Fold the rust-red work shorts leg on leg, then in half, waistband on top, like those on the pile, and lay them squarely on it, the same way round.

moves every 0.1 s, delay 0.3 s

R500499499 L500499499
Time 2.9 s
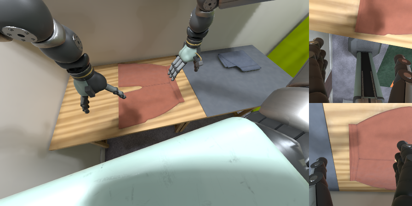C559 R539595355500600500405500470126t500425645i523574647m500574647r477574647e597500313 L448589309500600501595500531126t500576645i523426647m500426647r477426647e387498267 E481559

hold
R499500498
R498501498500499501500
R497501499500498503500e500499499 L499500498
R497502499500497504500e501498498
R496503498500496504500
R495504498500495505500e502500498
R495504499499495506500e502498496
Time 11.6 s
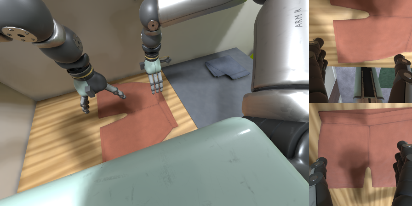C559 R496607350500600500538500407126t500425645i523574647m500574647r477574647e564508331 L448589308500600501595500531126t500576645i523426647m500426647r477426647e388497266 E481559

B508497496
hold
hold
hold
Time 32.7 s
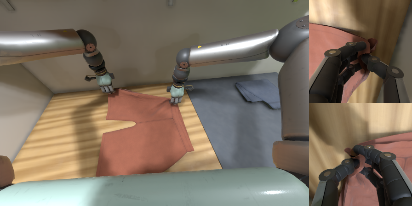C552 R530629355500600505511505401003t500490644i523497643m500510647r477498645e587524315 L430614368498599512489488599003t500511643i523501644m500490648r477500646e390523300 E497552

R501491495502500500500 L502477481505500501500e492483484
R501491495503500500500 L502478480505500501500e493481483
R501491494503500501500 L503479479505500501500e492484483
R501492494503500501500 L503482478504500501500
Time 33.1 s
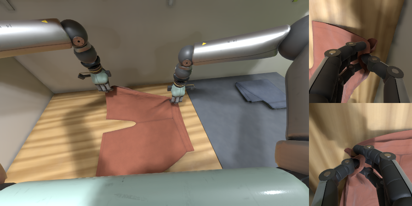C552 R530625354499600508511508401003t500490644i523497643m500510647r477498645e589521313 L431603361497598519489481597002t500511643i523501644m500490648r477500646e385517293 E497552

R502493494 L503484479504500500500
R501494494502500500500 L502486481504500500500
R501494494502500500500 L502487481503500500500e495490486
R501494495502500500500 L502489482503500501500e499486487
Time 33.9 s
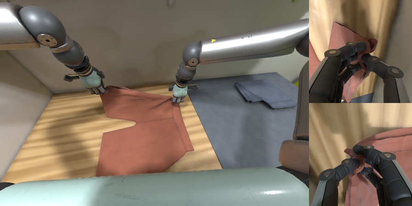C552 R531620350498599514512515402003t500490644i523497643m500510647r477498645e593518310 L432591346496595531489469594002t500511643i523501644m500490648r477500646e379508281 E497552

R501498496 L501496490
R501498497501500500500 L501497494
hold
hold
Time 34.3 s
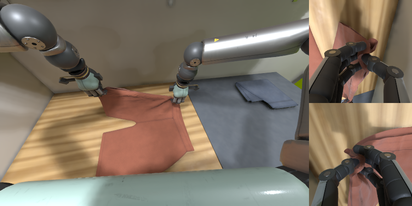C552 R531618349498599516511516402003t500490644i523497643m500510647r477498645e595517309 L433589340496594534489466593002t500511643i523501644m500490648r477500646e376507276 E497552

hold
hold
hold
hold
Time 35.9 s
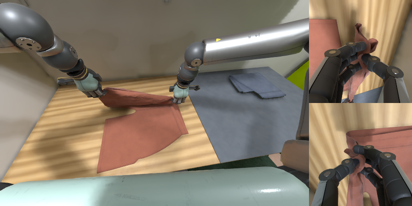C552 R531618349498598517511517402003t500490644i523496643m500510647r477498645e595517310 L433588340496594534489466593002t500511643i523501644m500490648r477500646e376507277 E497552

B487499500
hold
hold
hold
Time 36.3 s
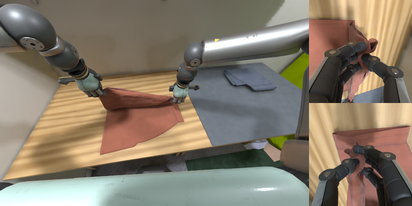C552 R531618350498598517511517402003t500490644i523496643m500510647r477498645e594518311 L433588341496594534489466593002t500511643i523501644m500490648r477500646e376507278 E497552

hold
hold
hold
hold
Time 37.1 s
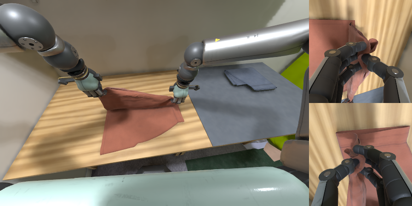C552 R531618349498599517511517402003t500490644i523496643m500510647r477498645e595517309 L433589340496594534489466593002t500511643i523501644m500490648r477500646e376507276 E497552

hold
hold
hold
R500500498 L501502496
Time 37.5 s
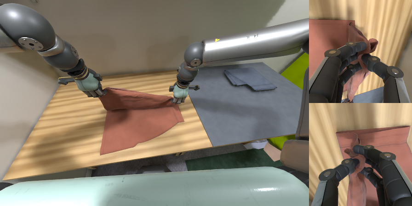C552 R531618349498599517511517402003t500490644i523496643m500510647r477498645e595517309 L433588340496594534489466593002t500511643i523501644m500490648r477500646e376507276 E497552

R501501498 L501505493499500500500
R501502497499500500500 L501507492498500500500
R501503497 L501508491
R500504497499500500500 L502509490498500500500
R500504496 L502510488498500499500
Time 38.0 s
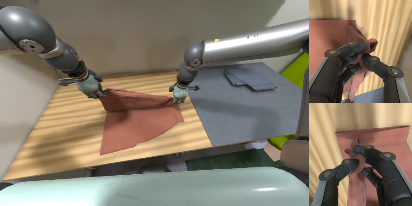C552 R531619348498599517511517402003t500490644i523496643m500510647r477498645e595518309 L433590339496594533489467594002t500511643i523501644m500490648r477500646e376508276 E497552

R501504496499500500500 L502512487498500499500
R501504496 L502514486497500499500
R501504496499500500500 L502515485497500500500
R501505495498500500500 L502515484497500500500
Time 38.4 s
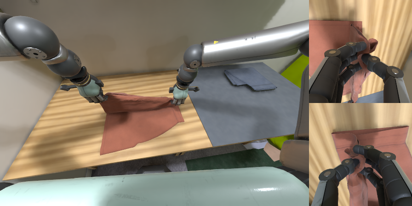C552 R531621347498599515511515402003t500490644i523496643m500511647r477497645e595519309 L434595334497595530489470595002t500511643i523501644m500490648r477500646e375510276 E497552

R501506495 L503516483497500500500
R501506495499500499500 L503517483497500499500
R501506495499501499500 L503518482497500499500e499505503
R501505495498501500500 L502518481496500499500
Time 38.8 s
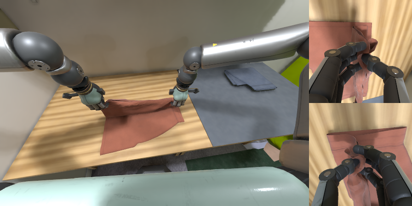C552 R531623345498599512512513401003t500490644i523496643m500511647r477497645e595520310 L434602328497597525489474596002t500511643i523501644m500490648r477501646e374512278 E497552

R501505494498500500500 L502518481496500500500
R501506495498500500500 L502519481495500500500
R501506495498500500500 L503519482495500499500
R501506495498500500500 L503518482495500499500
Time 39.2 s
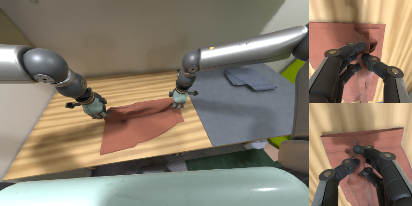C552 R532626344499599510511510401003t500490644i523496643m500511647r477497645e594522311 L435610321498598520489480597002t500511643i523501644m500490648r477501646e374515279 E497552

R501506495497500500500 L502517482495500499500
R501505495 L502517482495500499500
R501505495498500500500 L502517483496500500500
R501505495498500499500 L502516484496500500500t500482491e503506507
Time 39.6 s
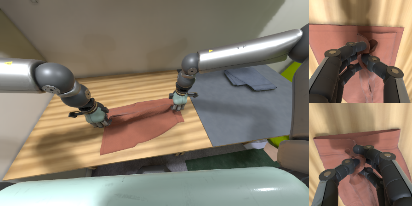C552 R532629342499600507511507401003t500490644i523496643m500511647r477497645e594523312 L436619313499599513489487599002t500510643i523501644m500490648r477501645e373519282 E497552

R501505496498500499500 L502515485496500499500
R501504496498500500500 L502513486496500499500
R501503496 L501512487497500500500
R501503497499500500500 L501511488497500500500e501512506
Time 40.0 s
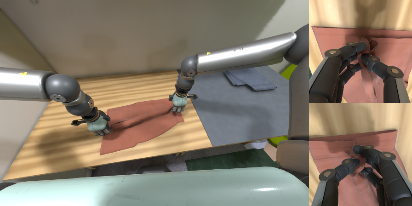C552 R532631340500600503511503401003t500490644i523496643m500511647r477497645e593525313 L437626306499600506489494599002t500510643i523501644m500490648r477501645e374523284 E497552

R501503497 L501509490e499514504
R501502498499501500500 L500507492498500500500e497513502
L500504495
hold
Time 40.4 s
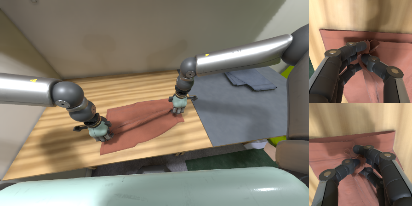C552 R532633339500600501512501401003t500490644i523496643m500511647r477498646e593526313 L437632301500600501488499599002t500510643i523501644m500490648r477501645e373527286 E497552

hold
R501500499i500498499r500491495 Lt500483491i500505497
R501500499500500499500t500510494i500507501m500493496r500501498 Lt500492496i500496500m500507496r500499499
R501500498t500491500i500520504m500510499r500516501 L500500498t500510501i500485502m500490499r500480502
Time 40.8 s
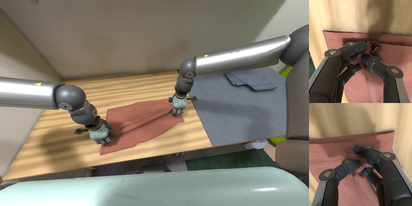C552 R532634338500600500511500401003t500490644i523496643m500511647r477498646e593526313 L437634300500600500489500599002t500510643i523501644m500490648r477501645e373529287 E497552

R501500497499500500500t500477501i500533504m500518499r500528501 L500500496t500523502i500473502m500485498r500468501
R501500496t500473502m500517500r500525501 L501499496499501500500t500526503i500475502m500478499r500471501
R501499496499500500500t500480501i500518501m500515500r500517500 L501499496t500519502i500482501r500481500
R501499496498500500500t500490500i500510500r500513500 L501499497499500500500t500509501i500488501m500490500
R500499496i500505500m500504500r500508500 L501499497t500504500i500493500
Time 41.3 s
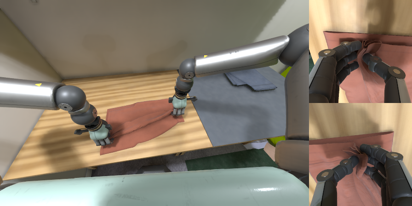C552 R532634338500600499511499401017t500484644i523514646m500519646r477512646e593526313 L437634299500600500489500599016t500517643i523488646m500483647r477486647e373529287 E497552

R500499496499500500500t500498500 L501499497499500500500
R501499496499500499500 L501499496498500499500
R501499496t500499500 L501499496
R501499496499500500500t500501500 L501499496499500500500
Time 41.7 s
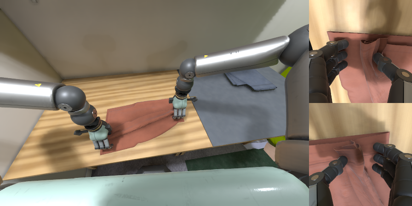C552 R532634336500600497511497401050t500465645i523533647m500533647r477532647e593526313 L438634297500600498489502599049t500534645i523468647m500467647r477467647e373529287 E497552

R501499496498500500500t500501500 L501499496499500500500
R501499496 L501499496498500500500
R500499496499500500500 L500499496
R500499496499500500500 L500499496499500500500
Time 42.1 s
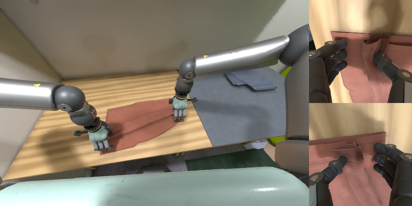C552 R533634335501600495511495401050t500465645i523533647m500533647r477533647e593526313 L438634296501600496489504599050t500535645i523467647m500467647r477467647e373530287 E497552

R501499496499500500500 L501499496499500500500
R501499496499500500500 L501499496499500500500
R501499496498500500500 L501499496499500500500
R500499496e496497501 L501499496499500500500
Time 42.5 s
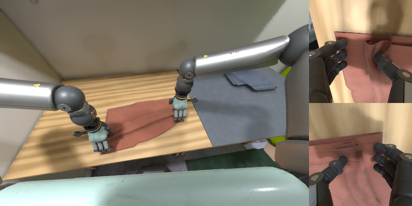C552 R533633334501600494511493401050t500465645i523533647m500533647r477533647e593526313 L438634295501600494489506599051t500535645i523467647m500467647r477467647e373530286 E497552

L501499497499500500500
L500499499
hold
hold
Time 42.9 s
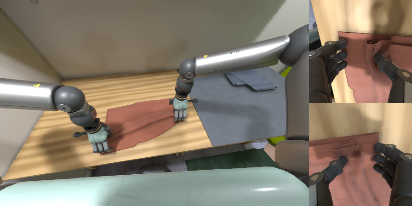C552 R533633332501600492511491401050t500465645i523533647m500533647r477533647e592526313 L438634293501600492489508599051t500535645i523467647m500467647r477467647e373530286 E497552

R502500497 L501500497499500500500
R502501495499500500500 L501501495498499499500
R502502494 L500501494498499499500
R501502494499500500500 L500501494497500500500
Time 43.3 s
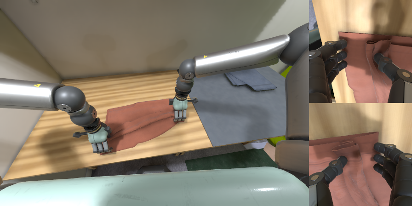C552 R533634332501600492511491401050t500465645i523533647m500533647r477533647e592526313 L438634293501600492489508599051t500535645i523467647m500467647r477467647e373530286 E497552

R501501494 L500500494497500500500
R502500494 L500499495497500500500
R502500493499500500500 L500498494497500500500t500499500
R502500492 L500498493497500499500
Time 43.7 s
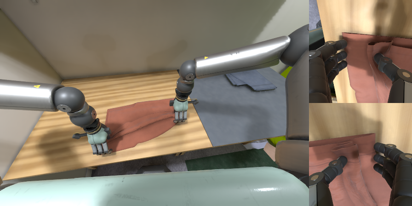C552 R533634330501600490511490401050t500465645i523533647m500533647r477533647e593526313 L438634291502599487489513599051t500535645i523467647m500467647r477467647e373531286 E497552

R502500492499500500500 L500498493497500499500
R502499493499500500500 L500498493497500500500
R502499493 L501498493497500500500
R502500492498500500500 L501499493496500500500
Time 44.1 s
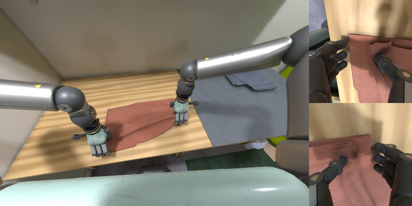C552 R534634327501599489511489401050t500465645i523533647m500533647r477533647e594526313 L438634289503599483489517598050t500535645i523467647m500467647r477467647e371531285 E497552

R502500492 L500499492496500500500
R502499492 L500498492496500499500
R502499492499500500500 L500498492496500499500t500499499
R502500492 L500499493497500500500
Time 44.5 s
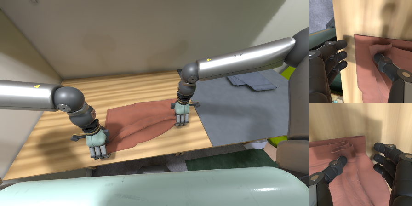C552 R534634325501599488511488401050t500465645i523533647m500533647r477533647e595527312 L438633286503597478489522597050t500535645i523467647m500467647r477467647e372531286 E497552

R502500492499500500500 L500499493497500500500
R502500492499500500500 L500498493496500500500
R502499492498500500500 L500498493496500499500t500501501
R502499493 L500499493497500499500
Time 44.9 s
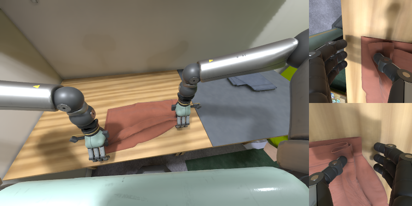C552 R535634322501599487511487402050t500465645i523533647m500533647r477533647e596527312 L438633283503596473489527596049t500534644i523467647m500467647r477467647e371532285 E497552

R502500493 L500499493497500500500
R502500493499500499500 L500498493497500500500
R502500493 L501498494497500500500
R502500493499500500500 L500499494497500499500
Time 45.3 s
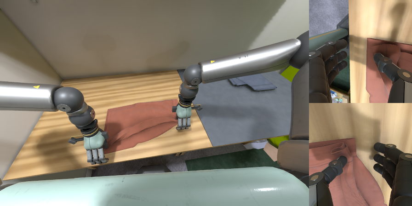C552 R536634319501599485511485402050t500465645i523533647m500533647r477533647e598527311 L437633280504595468489533594050t500535645i523467647m500467647r477467647e371532285 E497552

R502500493 L500499494497500499500
R502500494499500500500 L500499494497500500500
R502500494 L501499495497500500500e503497503
R502500494499500500500 L501499496498500500500
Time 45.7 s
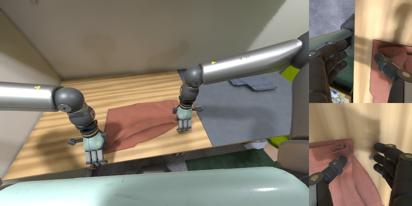C552 R536634316502599484511484402050t500465645i523533647m500533647r477533647e598527311 L437632278505593463489537592051t500535645i523467647m500467647r477467647e370533284 E497552

hold
L500499498
Rt500501500
hold
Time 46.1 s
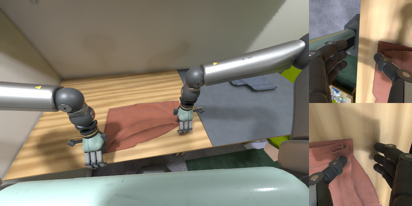C552 R537634314502599483511483402050t500465645i523533647m500533647r477533647e599527310 L437632276505592460489540591050t500535645i523467647m500467647r477467647e371532285 E497552

R500499499t500500499i500502500m500502500r500502500 L501498500t500498500i500502500m500502500r500502500
R500495499500498500500t500496500i500505500m500505500r500505500 L502495501t500494500i500505500m500505500r500506500
R500491499500496501500t500491500i500509500m500509500r500508500 L503492503501500500500t500491500i500509500m500509500r500509500
R500489500501494501500t500486500i500511500m500511500r500510500e500489497 L503490504502500500500t500489500i500511500m500511500r500511500
R499488500501493501500t500487500i500511500m500512500r500512500 L504490504i500507500m500508500r500507500
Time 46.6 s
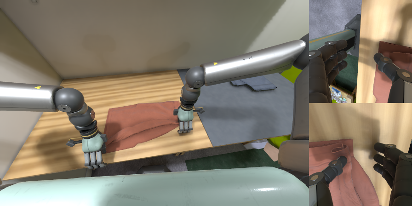C552 R537633314502599483512483402051t500465645i523534647m500534647r477534647e599526310 L437631276505591460489540591049t500534645i523468647m500467647r477467647e371531285 E497552

R498487500501493501500t500488500i500511500m500512500r500512500 L505490504502500501500t500493498i500503499m500503499r500504499
R498488501501493502500t500490500i500510500m500510500r500510500 L506489506t500498500i500501500m500501500r500502500
R498489502502492502500 L508490506502500500500t500496500i500504500m500504500r500504500
R497491501502491501500 L509492506502501500500t500493498i500504499m500504499r500504499
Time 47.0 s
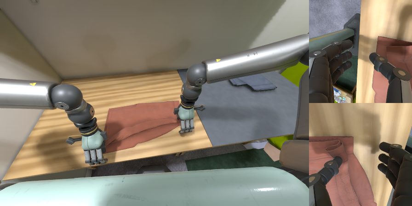C552 R536629314502599484521484404076t500452645i523546647m500546647r477546647e599522309 L439627278505592462489539592028t500524645i523478647m500478647r477478647e372529285 E497552

R496494502502490501500 L509494507503501500500t500499500i500501500m500501500r500501500
R494496503501488501500t500499500 L509496508504500501500t500499500i500501500m500501500r500501500
R490497505501487502500 L512498508505500501500t500492498i500504499m500504499r500504499
R486497507502486502500 L514499509506500501500t500500501i500501500m500501500r500501500
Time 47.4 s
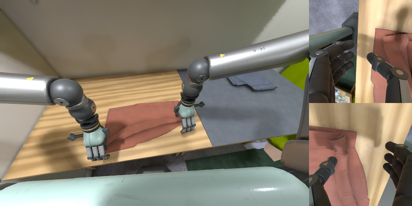C552 R535625315502599487533487407092t500445645i523554647m500554647r477553647e598520308 L442624281504593465490535593020t500519644i523481646m500481646r477481646e374526287 E497552

R483498508502485501500 L516500510506500501500t500497500i500501500m500501500r500502500
R479498510502484501500 L518500510507500500500t500504501i500499501m500499501r500499501
R475498512502484501500 L520500511507500500500e519493515
R472498513502484501500 L521500512507500501500e523493518
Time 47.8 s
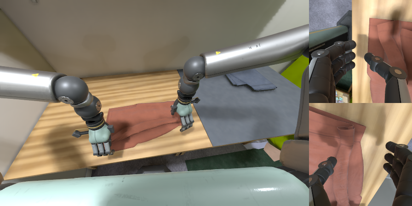C552 R530623318502599489552490415092t500444645i523554647m500554647r477553647e592518311 L447623285503596472489528595016t500516644i523483646m500483646r477483646e380524292 E497552

R470498514502484502500 L522500512507500501500e525494518
R469498514502484502500 L523500511507500501500e525495517
R468498514502483501500 L523500511508499501500e526496516
R468499514502483501500 L522500511508499501500e526495514
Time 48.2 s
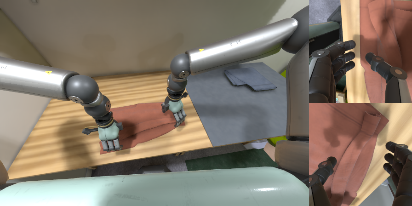C552 R521623323503600492569492428092t500444645i523554647m500554647r477553647e583517314 L455623290502598481489519598019t500519645i523482647m500482647r477483647e387522297 E497552

R468499515502484502500 L522500510508500500500
R470499514503484502500 L521500509507501500500
R473498512503484502500 L519500507507500501500
R475499511502484502500e474497500 L517501505507500501500
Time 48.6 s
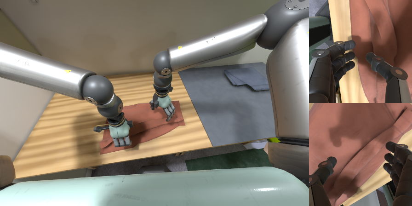C552 R505623331503600495586495450092t500444645i523554647m500554647r477553647e566516318 L466624296500600493488507599020t500520645i523482647m500482647r477483647e402519305 E497552

R479499510502485501500 L514502503508500501500
R482499508502486501500 L513502503508500501500
R485501506501488501500 L512503502507500501500
R488503505501490501500 L511505502507500501500
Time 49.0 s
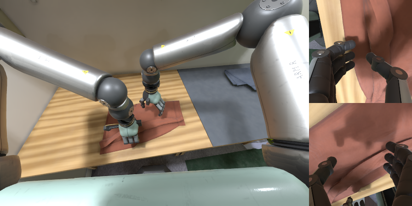C552 R493623337501600498596498472092t500444645i523554647m500554647r477554647e555515318 L474624299499600503489497599020t500520645i523482647m500482647r477483647e413517310 E497552

R489505505501491500500 L510506502507500501500
R490507505500491500500 L510506501507500501500
R491509503500492500500 L509507501507500501500
R492509503500492500500 L508507501506500500500
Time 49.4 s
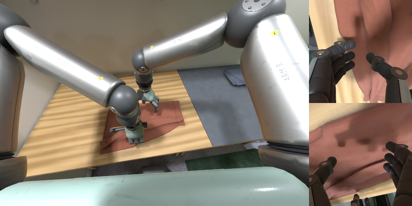C552 R487624340501600500599499489092t500444645i523554647m500554647r477554647e548516318 L479626301498599514489486598020t500520645i523482647m500482647r477482647e424518313 E497552

R493509503501493501500 L507506501506500500500
R494509502501493501500 L506506500506500500500
R495509501500494500500 L506506499505500501500
R496508501500495500500 L505505499504500501500
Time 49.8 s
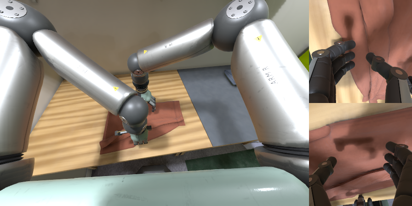C552 R482628342501600500600499502092t500444645i523554647m500554647r477554647e543519318 L483630302497597523489476597020t500520645i523482647m500482647r477482647e434519314 E497552

R497504500 L503503500
R499500500500499500500 L501500499501500500500
R500499499 L500499499
hold
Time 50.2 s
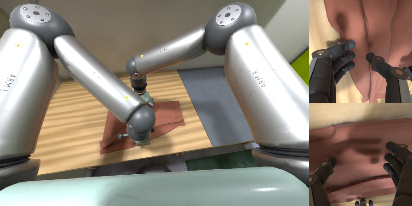C552 R480632343501600500600499510092t500444645i523554647m500554647r477554647e541521318 L485632302497595530489470595020t500520645i523482647m500482647r477482647e440520315 E497552

hold
hold
R500500499 L500500499
R500501499 L500501499
R501503499 L500502500
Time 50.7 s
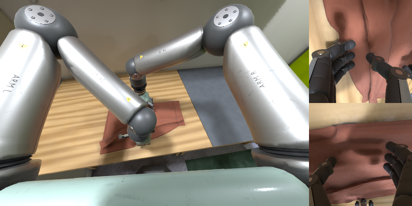C552 R480632343501600500599499511092t500444645i523554647m500554647r477554647e540521318 L485632302497595530489470595020t500520645i523482647m500482647r477482647e441521315 E497552

R501504499 L500503500
R500504499 L500503499
R500503499 L500503499e501501500
R501503499 L500503499
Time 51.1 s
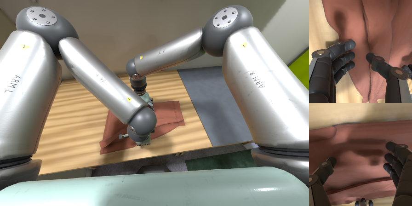C552 R480633343501600499599499511092t500444645i523554647m500554647r477554647e540522319 L485633302497595530489470595020t500520645i523482647m500482647r477482647e441522315 E497552

R501502499 L501503500
R500502499
hold
hold
